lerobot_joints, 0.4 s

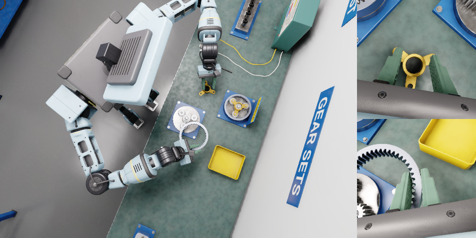R joints 112 35 -79 101 -105 51 11, 603 -34 959, 42 60 -68, 83 -56 3, 15. L joints 100 80 -70 133 -96 57 9, 450 263 925, 41 -42 -81, -71 -71 1, 42. Torso joints 366. Base. Camera 573 -127 2103, -12 13 -98, 78 63 -1
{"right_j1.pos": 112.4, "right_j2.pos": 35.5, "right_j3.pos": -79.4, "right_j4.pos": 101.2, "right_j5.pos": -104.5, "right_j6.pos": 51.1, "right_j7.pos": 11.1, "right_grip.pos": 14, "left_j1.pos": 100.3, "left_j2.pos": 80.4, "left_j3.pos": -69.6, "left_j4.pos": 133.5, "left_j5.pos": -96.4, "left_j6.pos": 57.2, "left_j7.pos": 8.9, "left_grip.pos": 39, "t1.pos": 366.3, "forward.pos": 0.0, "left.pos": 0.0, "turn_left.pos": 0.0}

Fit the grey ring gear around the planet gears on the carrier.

{"right_j1.pos": 110.9, "right_j2.pos": 30.8, "right_j3.pos": -79.7, "right_j4.pos": 103.6, "right_j5.pos": -94.8, "right_j6.pos": 49.8, "right_j7.pos": -2.4, "right_grip.pos": 0, "left_j1.pos": 100.2, "left_j2.pos": 80.4, "left_j3.pos": -69.7, "left_j4.pos": 133.5, "left_j5.pos": -96.5, "left_j6.pos": 57.0, "left_j7.pos": 8.9, "left_grip.pos": 39, "t1.pos": 367.2, "forward.pos": 0.0, "left.pos": 0.1, "turn_left.pos": 0.0}
